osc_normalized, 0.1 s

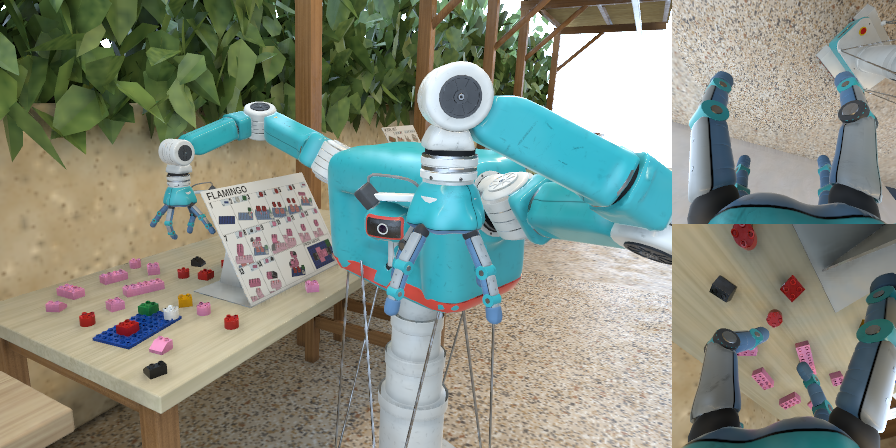R 393 -502 133, -1 0 -100, 83 55 0, 48, tips 0 -31 123, 96 0 108, 0 31 123, -96 0 108. L 403 432 274, 0 0 -100, 0 -100 0, 126, tips 0 73 123, 73 0 123, 0 -73 123, -73 0 123. Base. Camera 812 801 482, -56 -79 -24, -82 58 1

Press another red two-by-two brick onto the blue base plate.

[-0.113, 0.020, -0.060, 0.000, 0.000, 0.000, 0.24, 0.000, 0.000, 0.000, 0.000, 0.000, 0.000, 0.000, 0.000, 0.000, 0.000, 0.000, 0.000, 0.000, 0.000, 0.000, 0.000, 0.000, 0.000, -1.00, 0.000, 0.000, 0.000, 0.000, 0.000, 0.000, 0.000, 0.000, 0.000, 0.000, 0.000, 0.000, 0.000, 0.000, 0.000]
